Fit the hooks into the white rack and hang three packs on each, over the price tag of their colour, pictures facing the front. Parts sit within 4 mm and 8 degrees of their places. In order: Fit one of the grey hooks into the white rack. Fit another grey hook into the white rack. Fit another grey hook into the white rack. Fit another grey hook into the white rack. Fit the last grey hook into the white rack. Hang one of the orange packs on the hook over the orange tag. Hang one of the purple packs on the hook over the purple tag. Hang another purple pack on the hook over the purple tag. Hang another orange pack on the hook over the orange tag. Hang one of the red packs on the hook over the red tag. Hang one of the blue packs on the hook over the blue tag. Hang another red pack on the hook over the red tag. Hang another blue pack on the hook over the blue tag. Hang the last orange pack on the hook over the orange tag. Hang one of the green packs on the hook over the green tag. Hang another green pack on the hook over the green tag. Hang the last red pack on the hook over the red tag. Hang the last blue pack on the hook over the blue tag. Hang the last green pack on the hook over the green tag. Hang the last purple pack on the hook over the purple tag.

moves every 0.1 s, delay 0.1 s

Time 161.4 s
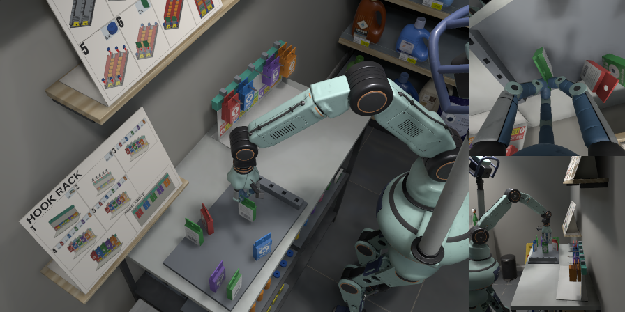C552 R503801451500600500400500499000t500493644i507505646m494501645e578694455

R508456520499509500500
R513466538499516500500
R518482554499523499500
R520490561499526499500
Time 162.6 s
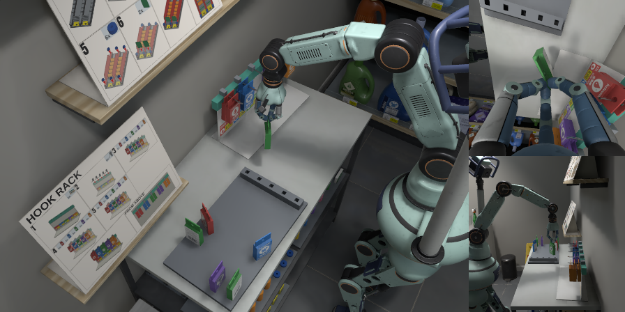C552 R527780519498600497447501585000t500493644i507505646m494501645e598682481

R521492561500526500500
R520493560500526500500
R519493559501526501500
R516495557501523501500
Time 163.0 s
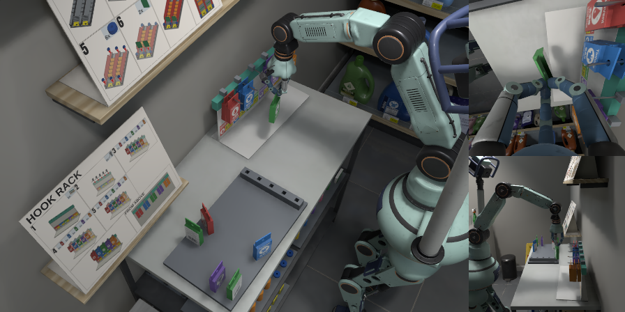C552 R536777546496600498484501599000t500493644i507505646m494501645e600685492

R511497551500520500500
R500503537500513500500
R491507523501505500500
R491506510501501500500
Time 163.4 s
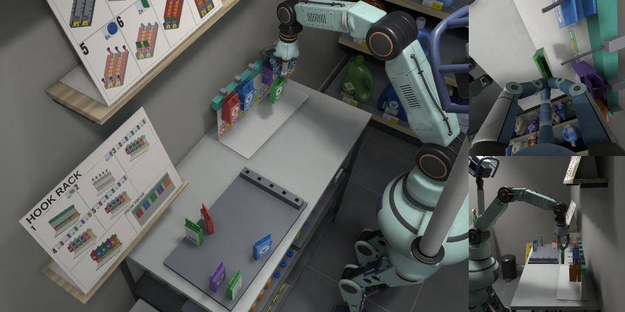C552 R537777563495600498504502600000t500493644i507505646m494501645e598693502

hold
hold
hold
R497503502501498499500
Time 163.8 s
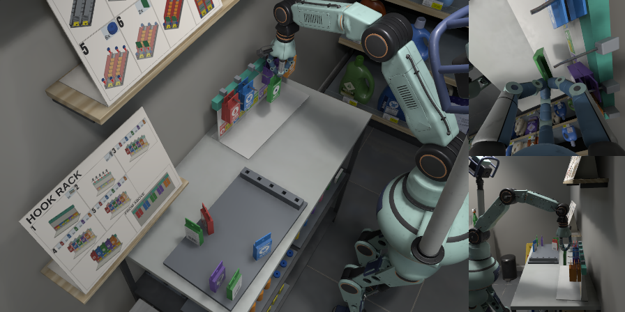C552 R537778563495600499504501600000t500493644i507505646m494501645e597694502

R493506504502497499500
R492505505
R492501506501499500500
R492501507
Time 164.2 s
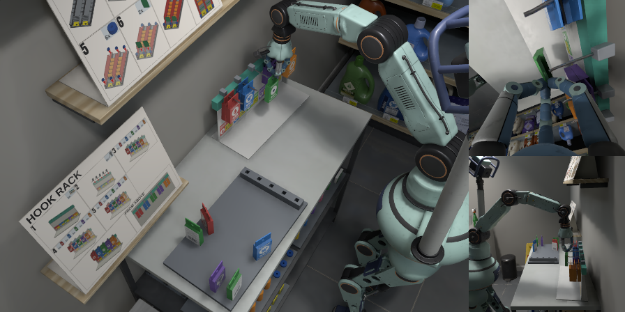C552 R533780565496600501501499600000t500493644i507505646m494501645e595697504

R490501507
R487501510
R484502513
R480501515
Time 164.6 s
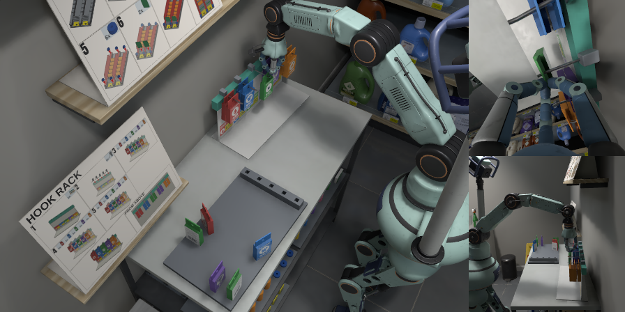C552 R528780570496600501501499600000t500493644i507505646m494501645e590704508

R479500516
R484501514
R490502511
hold
